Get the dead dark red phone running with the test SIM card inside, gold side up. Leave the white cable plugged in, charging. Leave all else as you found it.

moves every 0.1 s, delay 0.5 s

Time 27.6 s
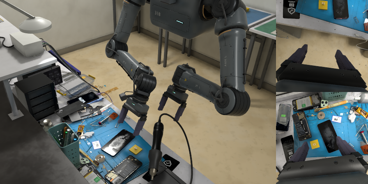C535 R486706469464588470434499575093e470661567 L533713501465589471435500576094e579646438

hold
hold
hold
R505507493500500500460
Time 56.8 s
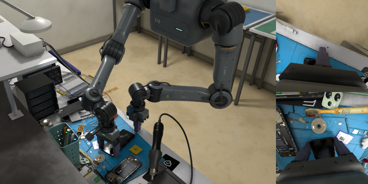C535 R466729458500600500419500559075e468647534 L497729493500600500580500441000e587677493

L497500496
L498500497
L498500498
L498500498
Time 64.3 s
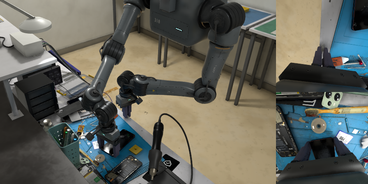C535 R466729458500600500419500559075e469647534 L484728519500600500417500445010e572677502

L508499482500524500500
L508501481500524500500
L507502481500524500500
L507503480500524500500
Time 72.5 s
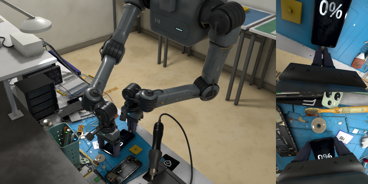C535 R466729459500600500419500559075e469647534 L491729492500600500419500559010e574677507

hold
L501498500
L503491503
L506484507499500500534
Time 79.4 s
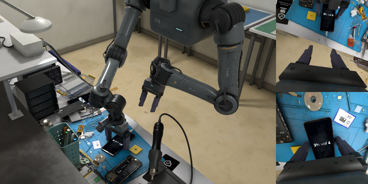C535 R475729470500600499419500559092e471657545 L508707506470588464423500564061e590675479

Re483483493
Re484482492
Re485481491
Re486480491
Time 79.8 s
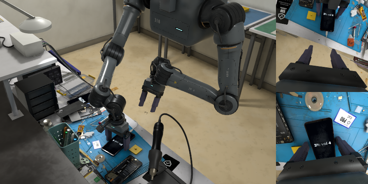C535 R475729470499600499419500559092e467654544 L508707506470588464423500564061e590675479

Re488480491
Re490479490
Re491478489
Re492477489
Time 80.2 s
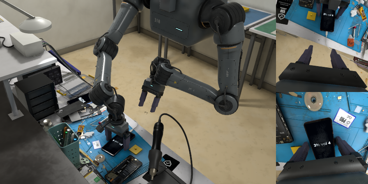C535 R475729470499600499419500559092e459647541 L508707506470588464423500564061e590675479

Re494477488
Re496477488
Re498476488
R500497500e498477489
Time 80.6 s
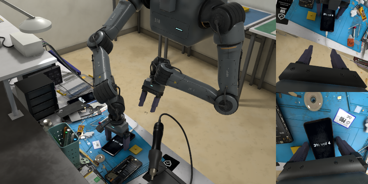C535 R474729470499600499419500559092e454638537 L507707506470588464423500564061e590675479

R500488501e495480494
R500478503499500501500
R498473509497499503500
R495471517494498504500
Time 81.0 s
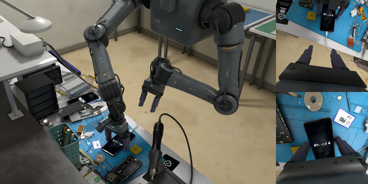C535 R475729470499600499419500559092e451628532 L508707506470588464423500564061e590675479

R493468527490497506500
R492464534487496509500
R493461538485495510500
R493460538485495509500
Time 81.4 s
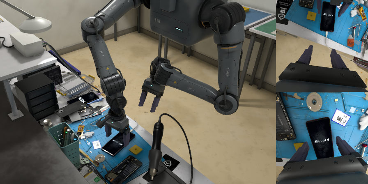C535 R475722471498600498419500559092e448618530 L508707506470588464423500564061e590674479

R493464534486496508500
R494471528489497507500
R497480519493498505500
R499488510496499503500
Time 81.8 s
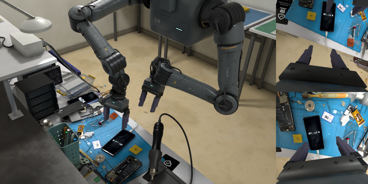C535 R471707483488597481416500555092e434610541 L507707506470588464423500564061e590674479

R499495504498499502500
hold
hold
hold
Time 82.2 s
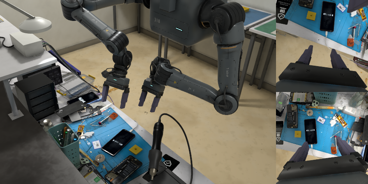C535 R469692497479590462413501550092e423602556 L507707506470588464423500564061e590674479

hold
hold
hold
hold
hold
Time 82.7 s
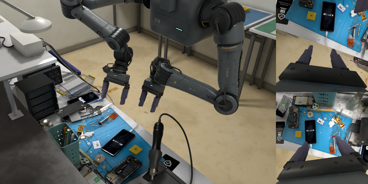C535 R468690499477588459413500549092e422600558 L508707506470588464423500564061e590674479

hold
hold
hold
hold
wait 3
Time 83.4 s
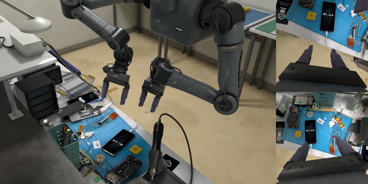C535 R468690499477588459413500549092e422600558 L507707506470588464423500564061e590674479

hold
hold
hold
hold
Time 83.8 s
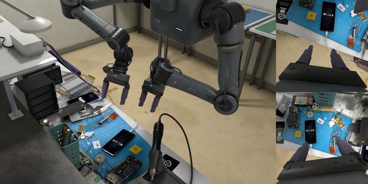C535 R468690499477588459413500549092e422600558 L507707506470588464423500564061e590674479

hold
hold
hold
hold
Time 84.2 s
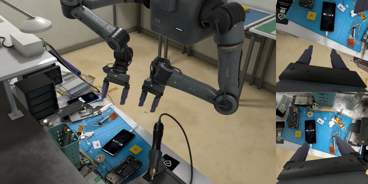C535 R468690499477588459413500549092e422600558 L507707506470588464423500564061e590674479

done
